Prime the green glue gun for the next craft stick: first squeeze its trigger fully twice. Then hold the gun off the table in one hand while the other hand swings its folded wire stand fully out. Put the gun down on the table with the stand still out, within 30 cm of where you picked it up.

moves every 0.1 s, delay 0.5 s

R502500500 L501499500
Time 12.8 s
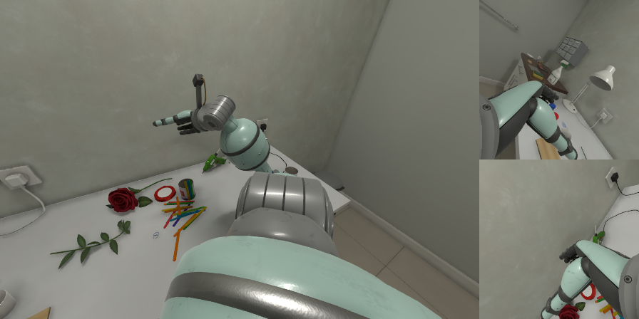C534 R442548367403525506516540590096t515488623i521606624m504606625r487607622e532595349 L387584233465531589594507534096t515512623i521394624m504394625r487393622e473627154

hold
Ri501500500r500489501
Ri502500500m501500500r500458494
Ri502500500m502500500r502437467
Rm502500500r503449447
Rr502478457
Rr501496479
Rr500499493
Rr500500495
Lm500502500
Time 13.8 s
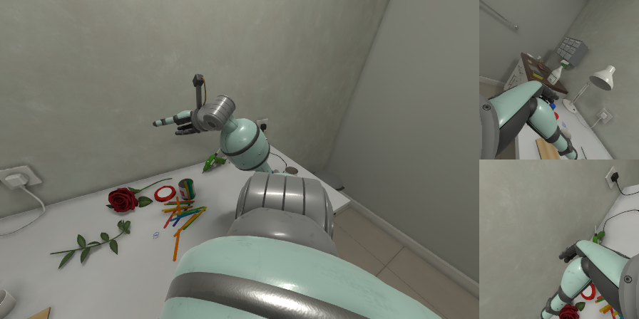C534 R442549367403525506516540590096t515488623i523605624m505606625r488550603e532595349 L387584233465531589594507534096t515512623i521394624m504394625r487393622e473627154

Li498500500m500519499r500511501
Li496500500m500544485r500542494
Li495500500m502555462r502563467
Lm502541456r503551448
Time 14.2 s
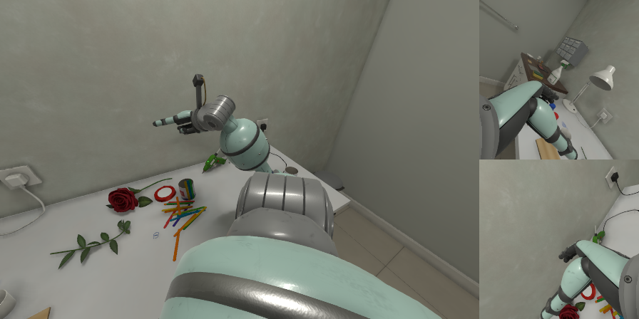C534 R442549367403525506516540590096t515488623i523606624m506606625r490539568e532595349 L387584233465531589594507534096t515512623i521394624m504394625r487393622e473627154

Li498500500m502518469r503524456
Lr501504478
Lm500501494r500501493
Ri501498501 Lm500500495r500499496
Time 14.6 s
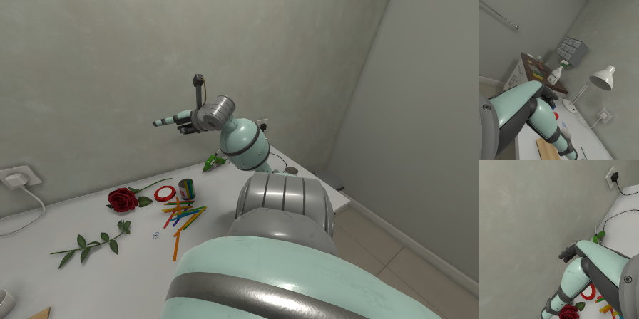C534 R442549367403525506516540590096t515488623i523606624m506606625r490540566e532595349 L387584233465531589594507534086t515512623i518395624m504428617r487423620e473627154

R502500501501499499500t500504501i500493501m500496500 Lr500499497
R503501503502498497500t500507501i500490501m500493500
R504504507503496493500t500510501i500489500m500490500
R504507512505494490500t500510501i500490500m500489500
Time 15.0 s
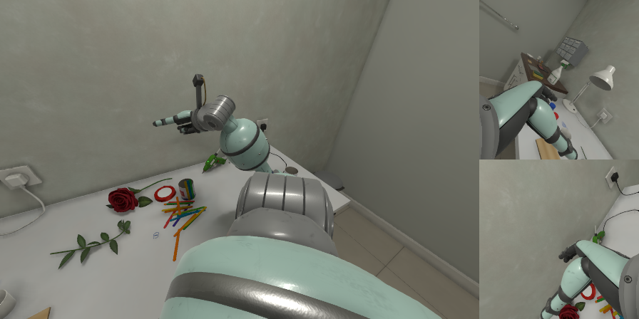C534 R442549367403525506516540590096t515488623i523606624m506606625r490540566e532595349 L387584233465531589594507534071t515512623i516395624m506457578r490461569e473627154

R505508516506492487500t500510500i500490500m500489500
R505509516506492486500t500511500i500495500m500489500
R504508516507492485500t500509500i500496500m500495500
R503508516507492485500t500504500i500497500m500495500
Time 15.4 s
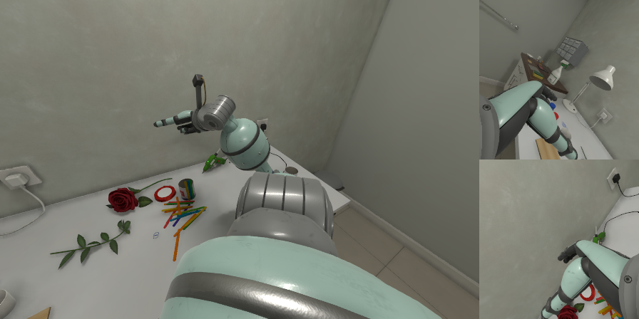C534 R443550369405530503515537592087t515495624i523595626m506599625r490540566e533594349 L387584233465531589594507534072t515512623i516395624m506456574r490460566e473627154

R503507516507492486500i500499500m500499500
R504507515507491486500t500510499i500495499m500494499r500500498
R504507515507491485500t500501500i500499500m500498500r501500500
R503507515507492485500t500506500i500496500m500496500r501500500
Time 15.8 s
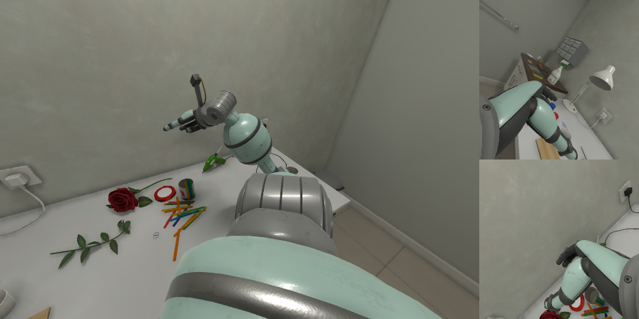C534 R444555375413549496510525596064t515507625i523586625m506587625r490540566e537590351 L387584233465531589594507534072t515512623i516395624m506456574r490460566e473627154

R502507515507492486500t500496500i500502500m500501500r500500501
R502507515507492486500i500501500
R503508515507492485500
R503508514507492485500
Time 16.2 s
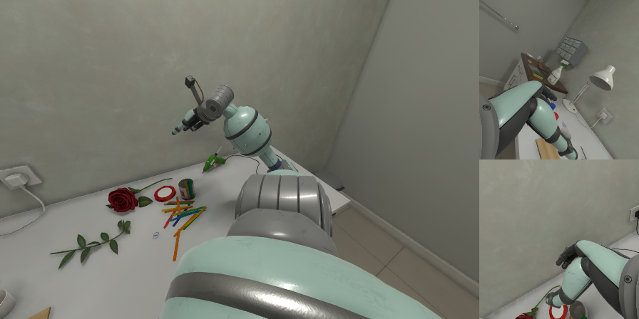C534 R445559382426567492501513599053t515514624i523582625m506582625r490540565e539584354 L387584233465531589594507534072t515512623i516395624m506456574r490460566e473627154

R503508514507492486500
R503508515507492486500e500473510
R503509515507492486500
R502510515507492486500
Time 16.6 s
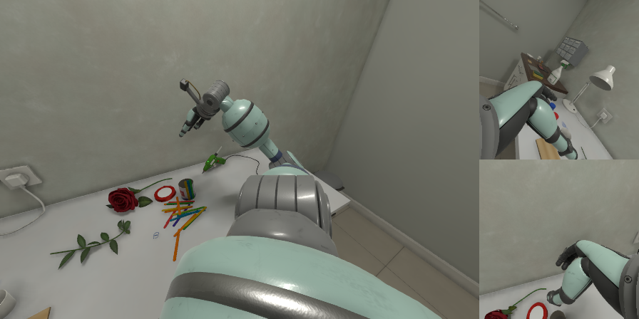C534 R446563388441580492492504600057t515511624i523583625m506583625r490540566e540577357 L387584233465531589594507534072t515512623i516395624m506456574r490460566e473627154

R502512514507492486500
R503512514507491486500
R504514514507491485500
R503514515507492485500
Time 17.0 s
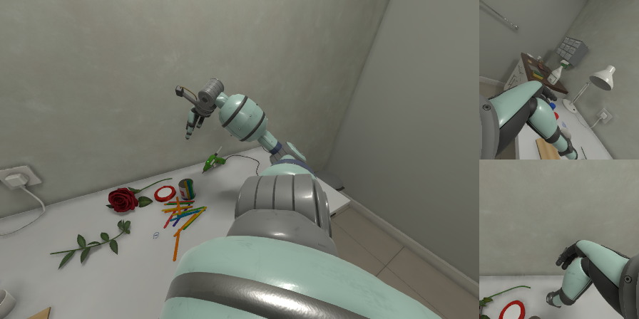C534 R448568396463593496478496598058t515510624i523583625m506583625r490540566e541570359 L387584233465531589594507534072t515512623i516395624m506456574r490460566e474627154

R503515515507492486500
R504516515507492486500
R504518515507491486500
R504519515507491486500
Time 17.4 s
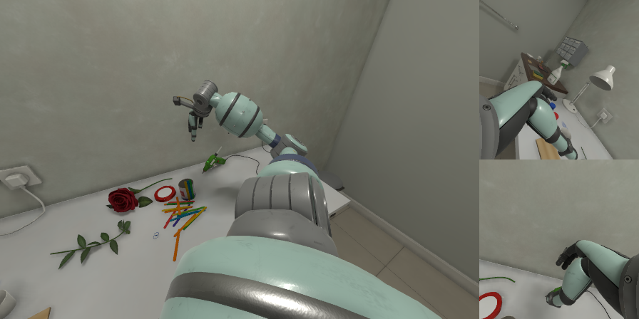C534 R449573402482598502466492594058t515510624i523583625m506583625r490540566e541565361 L387585233465531589594507534072t515512623i516395624m506456574r490460566e474627154

R505521515507492486500
R505522514507492485500
R505523515507491485500
R505524515507491486500
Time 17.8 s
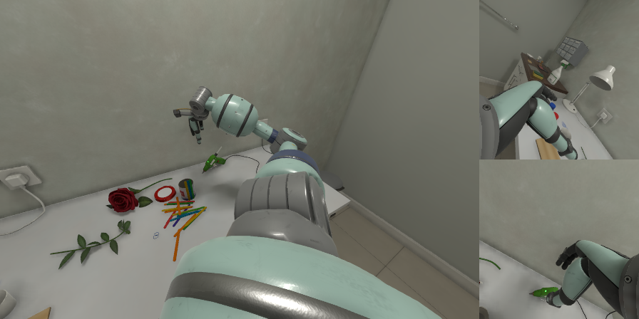C534 R450581409503599512453491588058t515510624i523583625m506583625r490540566e540560363 L387585233465531589594507534072t515512623i516395624m506456574r490460566e474627154

R506524514507492487500
R506522512506493489500
R505516509505494491500
R505510505503496494500
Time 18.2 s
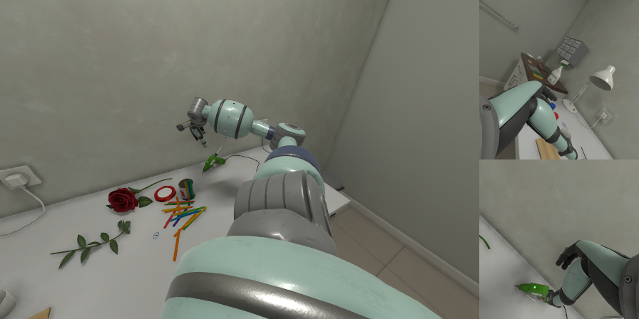C534 R452591418525594525439495579058t515510624i523583625m506583625r490540566e538556364 L387585233465531589594507534072t515512623i516395624m506456574r490460566e474627154

R504504501
hold
hold
hold
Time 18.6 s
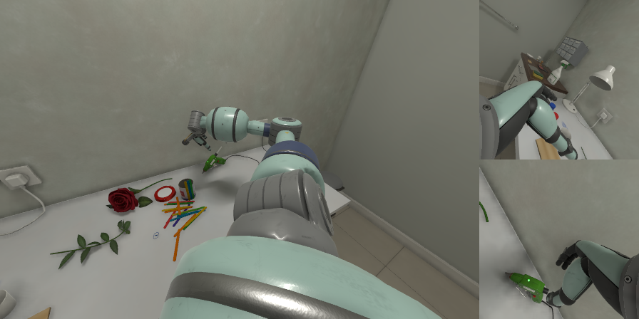C534 R454600424536586536431499573058t515510624i523583625m506583625r490540566e535551365 L387585233465531589594507534072t515512623i516395624m506456574r490460566e474627154

hold
hold
R504498498
R505497498
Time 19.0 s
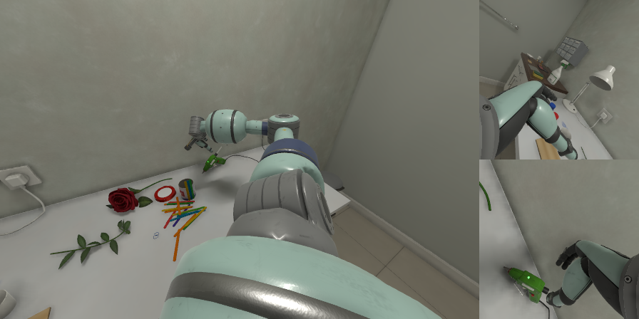C534 R455602425538584538430500571058t515510624i523583625m506583625r490540566e535551365 L387585233465531589594507534072t515512623i516395624m506456574r490460566e474627154

hold
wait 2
R503503499t500504500i500496500m500497500
R503508499t500505500i500495500m500495500
R504515500t500502500i500499500m501500500
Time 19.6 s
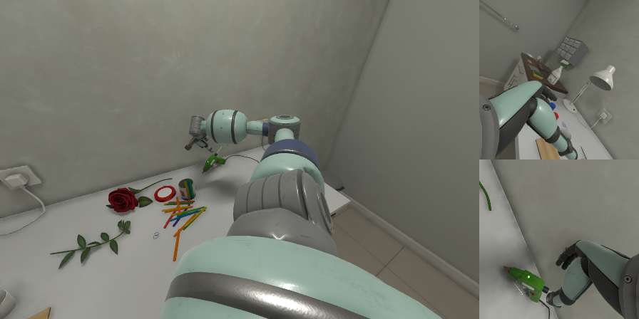C534 R455602425538584538430500571058t515510624i523583625m506583625r490540566e536552365 L387585233465531589594507534072t515512623i516395624m506456574r490460566e474627154

R505521501t500511499i500496499m500496499r500500499
R507523503501500499500t500501500i500499500m500499500r500499500
R508522504t500506500i500496500m500496500r500500499e479474506
R509518504t500496501i500501501m500500501r500500501e481479505
R510515504
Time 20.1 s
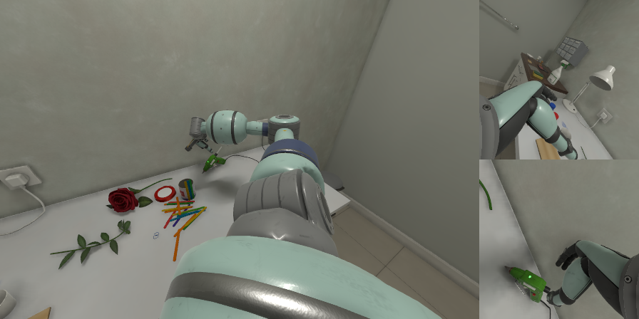C534 R455605425538584538430500571051t515514624i523579625m506580625r490540566e535550365 L387585233465531589594507534072t515512623i516395624m506456574r490460566e474627154

R510511505t500497500
R510509504
R508505502
R507501501
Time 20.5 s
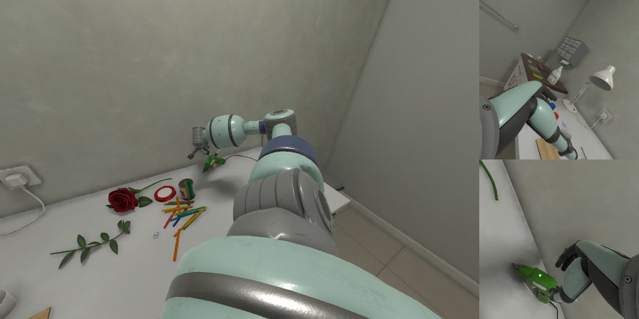C534 R456616427540583539430500571044t515519624i523577625m506578625r490540565e532548366 L387585233465531589594507534072t515512623i516395624m506456574r490460566e473628154

hold
R505498499
hold
hold
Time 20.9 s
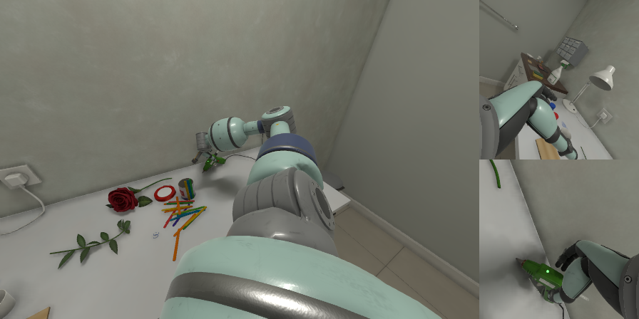C534 R459621429539583539430500571048t515516624i523578626m506578625r490540566e531545366 L387584233465531589594507534072t515512623i515395624m506456574r490460566e473627154

Rt500502500i500497500m500498500
Rt500505500i500494500m500495500
Rt500505500m500495500
Rt500505500i500494500m500495500
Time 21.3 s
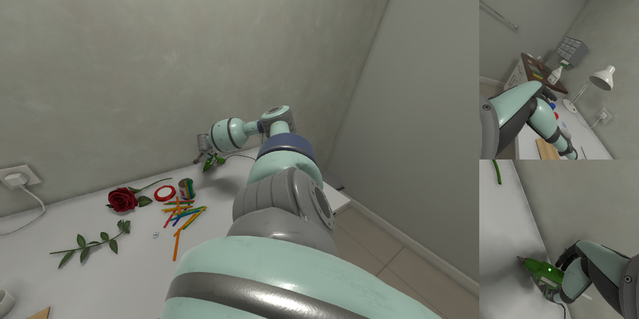C534 R459622429539583539430500571048t515516624i523578626m506578625r490540567e531545366 L387584233465531589594507534072t515512623i515395624m506456574r490460566e473627154

Rt500504500i500494500m500495500
Rt500504500i500494500m500495500
Rt500504500i500493500m500495500
Rt500504500i500494500m500495500
Rt500504500i500493500m500495500
